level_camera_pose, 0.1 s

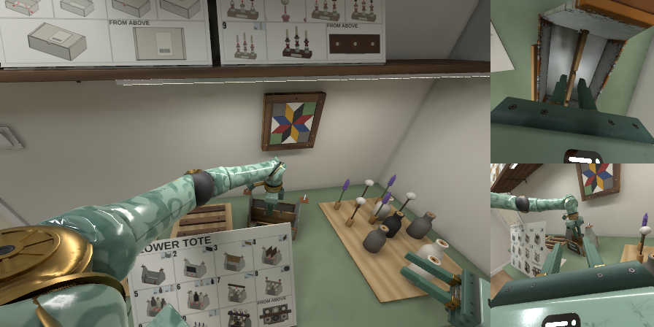R 377 414 196, -68 0 74, 74 2 68, 40. L 105 569 496, 0 100 -1, 20 0 98, 22. Base. Head 35 34. Camera 1459, 0 56 83, 100 0 0
R594603299432500574574502568040 L526642374500600499520500598022 B500500500 E500500

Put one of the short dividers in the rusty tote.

L522635370501600499518500598022 E499500
